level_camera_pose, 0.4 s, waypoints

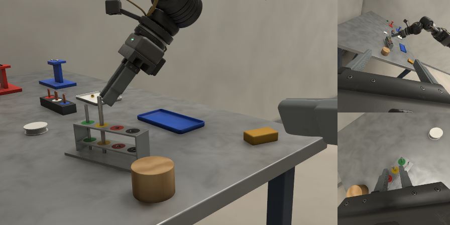R -115 156 635, -63 76 -18, -28 0 96, 28. L 122 49 231, -51 20 84, 79 -28 54, 110. Camera 271, -1 29 96, 100 4 0
R471539409437576482472500596028 L531512308449520584579472554110

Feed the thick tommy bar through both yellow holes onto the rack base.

R482525412438576482472500596028
